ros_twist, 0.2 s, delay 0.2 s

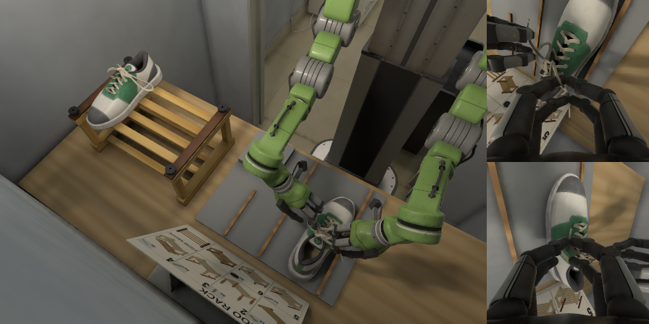R 519 -16 121, -8 55 -83, -3 83 55, 0, tips 18 -4 144, 18 10 144, -18 8 147, -18 -24 146. L 552 89 132, 14 -40 -91, -29 86 -42, 0, tips 18 2 143, 18 -9 144, -18 -5 142, -18 9 144. Base. Camera 880 50 1024, -39 -30 -87, -55 84 -4

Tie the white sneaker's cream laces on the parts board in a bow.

right_twist: {linear: {x: 0.002, y: 0.018, z: -0.029}, angular: {x: 0.00, y: 0.00, z: 0.00}}
right_gripper: {position: 0.000}
right_thumb: {thumb_x: 0.000, thumb_y: 0.000, thumb_z: 0.000}
right_index: {index_x: 0.000, index_y: 0.000, index_z: 0.000}
right_middle: {middle_x: 0.000, middle_y: 0.000, middle_z: 0.000}
right_ring: {ring_x: 0.000, ring_y: 0.000, ring_z: 0.000}
left_twist: {linear: {x: 0.000, y: 0.000, z: 0.000}, angular: {x: 0.00, y: 0.00, z: 0.00}}
left_gripper: {position: 0.000}
left_thumb: {thumb_x: 0.000, thumb_y: 0.000, thumb_z: 0.000}
left_index: {index_x: 0.000, index_y: 0.000, index_z: 0.000}
left_middle: {middle_x: 0.000, middle_y: 0.000, middle_z: 0.000}
left_ring: {ring_x: 0.000, ring_y: 0.000, ring_z: 0.000}
cmd_vel: {linear: {x: 0.000, y: 0.000}, angular: {z: 0.00}}
